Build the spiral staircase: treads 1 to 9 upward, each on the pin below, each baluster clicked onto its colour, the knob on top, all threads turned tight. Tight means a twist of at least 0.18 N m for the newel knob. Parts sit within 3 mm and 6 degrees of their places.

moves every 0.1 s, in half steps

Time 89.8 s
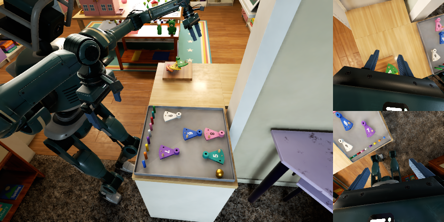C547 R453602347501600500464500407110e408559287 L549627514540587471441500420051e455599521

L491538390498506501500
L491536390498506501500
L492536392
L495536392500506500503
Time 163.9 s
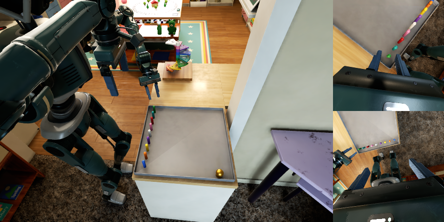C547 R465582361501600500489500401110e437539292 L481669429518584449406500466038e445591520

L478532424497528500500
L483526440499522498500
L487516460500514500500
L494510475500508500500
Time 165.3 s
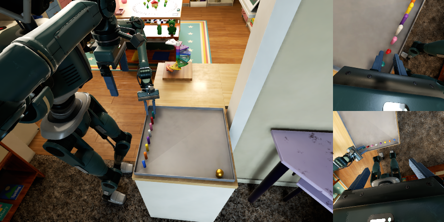C547 R465582361501600500489500401110e437539292 L477681411509584446401500484028e458601507

L503534480
L502522489
L501510494
L502504499
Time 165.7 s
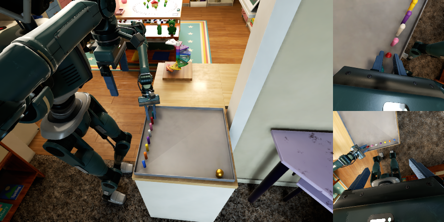C547 R465582361501600500489500401110e437539292 L478686408509584446401500484027e459605503

hold
L500500500500500500473
hold
hold
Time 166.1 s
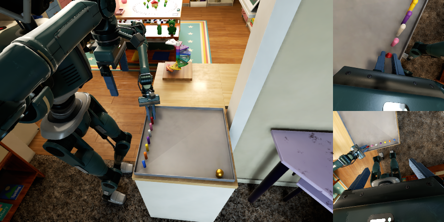C547 R465582361501600500489500401110e437539292 L478686408509584446401500484015e459605503

hold
hold
hold
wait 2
L501482502
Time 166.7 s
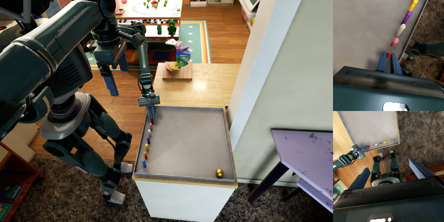C547 R465582361501600500489500401110e437539292 L478686408509584446401500484012e459605503

L501460502
L500434500
L498420501e500456517
L503420510500496500500e495452524
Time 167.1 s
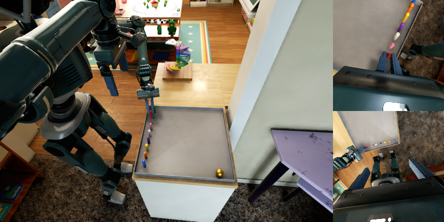C547 R465582361501600500489500401110e437539292 L478671409509584446401500484012e459598506

L509430523500490500500
L518452544500480500500
L526472565500472500500
L531488582500466500500
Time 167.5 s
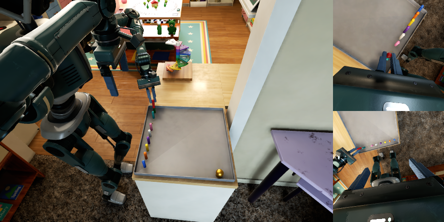C547 R465582361501600500489500401110e437539292 L482662420518584448405500468012e452592515

L534492587500462500500
L533494588500462500500
L533492588501462502500
L534492589500462500500
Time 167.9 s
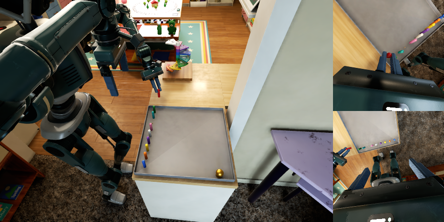C547 R465582361501600500489500401110e437539292 L489660439531584455418500442013e438588524

L534494589500462500500
L533492588500462500500
L534492589500462500500
L534494589502462499500
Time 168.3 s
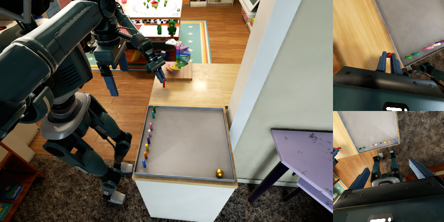C547 R465582361501600500489500401110e437539292 L495659456541584464435499424013e427585529

L532494591503462500500
L532492591501462502500
L531492589500462500500
L528496589500460500500
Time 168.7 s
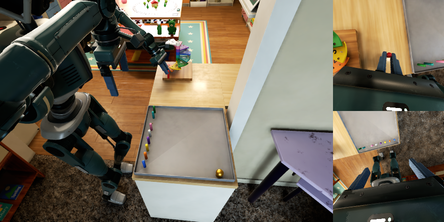C547 R465582361501600500489500401110e437539292 L503657478550584479462500407013e420582531

L522500591502460499500
L514504589502462499500
L504510589500462500500
L497516590500462500500
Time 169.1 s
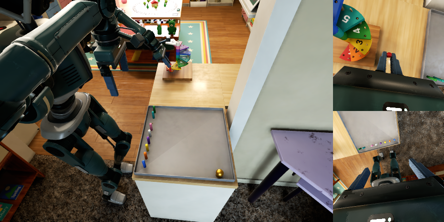C547 R465582361501600500489500401110e437539292 L505658497554584494490499400012e415581532

L489520590501462502500
L484524589501462502500
L480526587502462499500
L479526585502464499500
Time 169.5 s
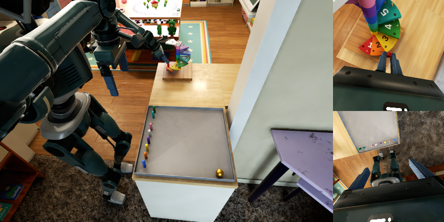C547 R465582361501600500489500401110e437539292 L502664516554584510518500402013e411579532

Re500498500 L480524584500464500500e486502501
L484520572500470500500
L487514557502476499500
L489512538501484502500
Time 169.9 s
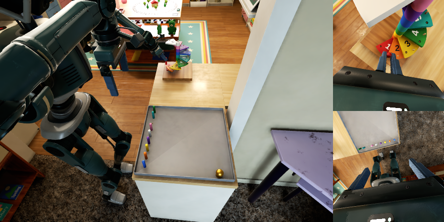C547 R465582361501600500489500401110e437539292 L498667531551584521538500407012e409580532

L494508522501490502500
L497504510500496500500
L498502504500498500500
hold
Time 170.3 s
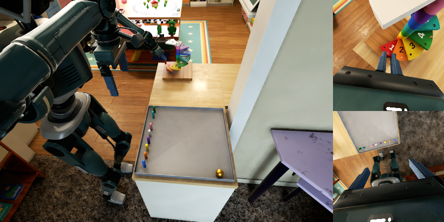C547 R465582361501600500489500401110e437539292 L498668533550584522541500409013e409580532

hold
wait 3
L507506502
L514516505
L516524505
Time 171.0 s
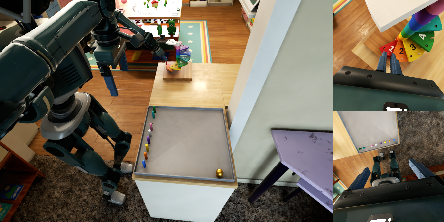C547 R465582361501600500489500401110e437539292 L499670533550584522541500409013e411580532

L514526505
L510522503
L503516500
L500512500
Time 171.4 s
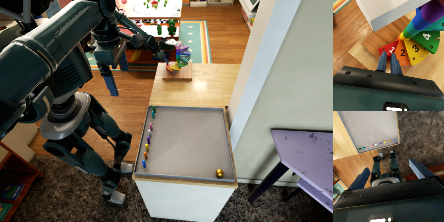C547 R465582361501600500489500401110e437539292 L501675534550584522541500409013e415582532

L500510500
L500506500
hold
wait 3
L500508500
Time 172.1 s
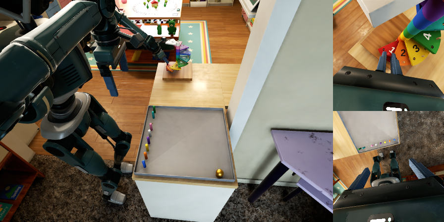C547 R465582361501600500489500401110e437539292 L501675534550584523541500409013e416582532

L500510500
L500514500
L500518500
L500520500
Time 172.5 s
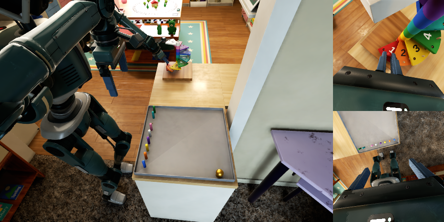C547 R465582360501600500489500401110e437539292 L501675534551583523541500409013e416582531

L500524500
hold
hold
hold
L500510500
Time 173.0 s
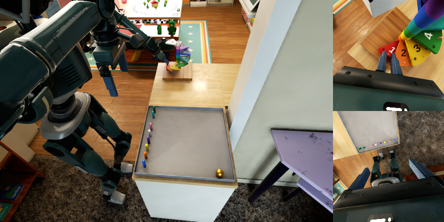C547 R465582360501600500489500401110e437539292 L501676534551583523541500409012e417582531

L500502500
L500496500
L500490500
L500490500
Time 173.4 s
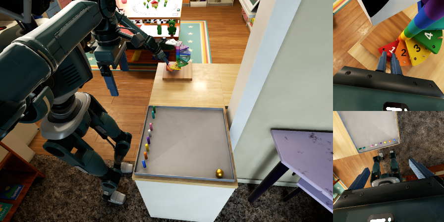C547 R465582361501600500489500401110e437539292 L501676534549584522541500409012e416582532

L500492500
hold
hold
hold
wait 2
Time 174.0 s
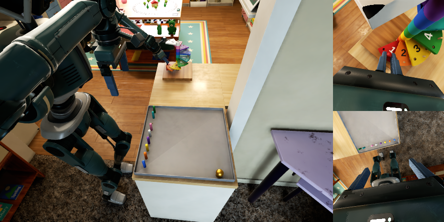C547 R465582361501600500489500401110e436539292 L501675534549584522541500409012e416582532

L499500498
L500504497
hold
L499504498500500500510
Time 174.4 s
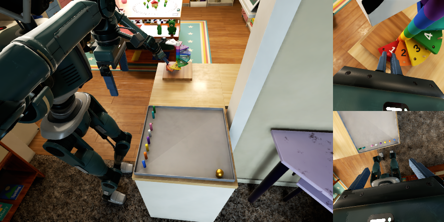C547 R465582361501600500489500401110e437539292 L501676534550584522541500409013e416582531

L499502498500500500509
hold
hold
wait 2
L496488498
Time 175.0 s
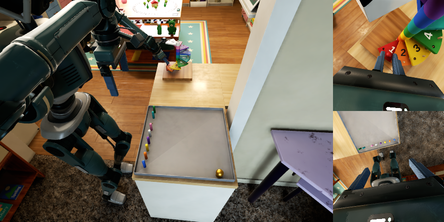C547 R465582361501600500489500401110e437539292 L501676534550584522541500409021e416582531

L492472496500500500503
L480460487500502500500
L470456473498504501500
L469466448498512501500
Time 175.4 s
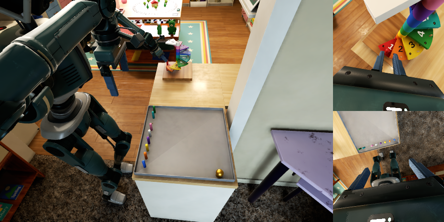C547 R465582361501600500489500401110e437539292 L497668530550584522540500408024e409579532

L474484422500522503500
L483498403500530503500
L486504394500532503503
L486506391498534504500
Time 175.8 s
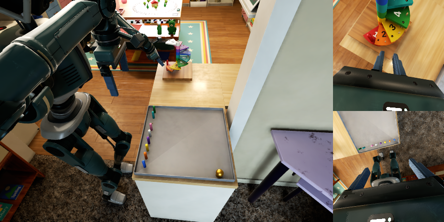C547 R465582361501600500489500401110e437539292 L493666511552585512521501402024e408578532

L485508389498534504500
L485508389498534504500
L487506388500534503504
L486506391500534503500
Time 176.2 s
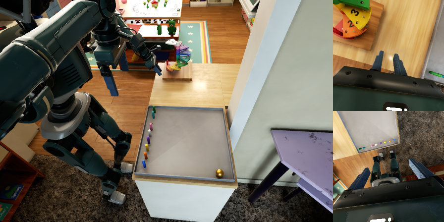C547 R465582361501600500489500401110e437539292 L490668487550586498496500400028e415581532

L486506391501534504500
L486506391501534504500e562524486
L485506389500534503500e570520480
L486506391500534503500e576524471
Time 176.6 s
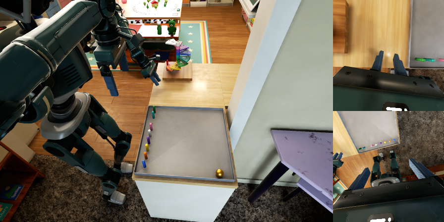C547 R465582361501600500489500401110e437539292 L487669464546588486471500404028e428586529

L485506389501534504503
L483506390501534504500
L485506392501534504500
L483508390501534504500e585526440
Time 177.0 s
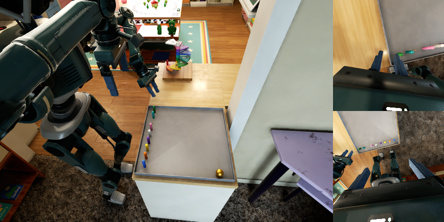C547 R465582361501600500489500401110e437539292 L484670443540589478451500413031e444593520

L485506389501534502500e585524430
L486506391501534502500e578522424
L485506392502534503503e574520418
L485506392502534503500e567518413
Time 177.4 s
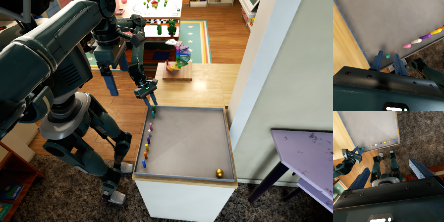C547 R465582361501600500489500401110e437539292 L480672416530590469428500430035e462597504

L483506390501534502500e561516405
L483506390501534502500e553514404
L483506390502534503500e548506400
L485506392502534503500e540502396
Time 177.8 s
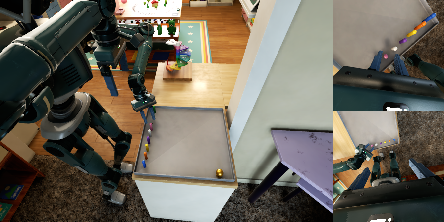C547 R465582361501600500489500401110e437539292 L477674392520591465413500450034e474600483

L485506392503534500503e531502395
L484506395503532500500e521504397
L485504402501530502500e513502403
L486504418501526502500e506500418
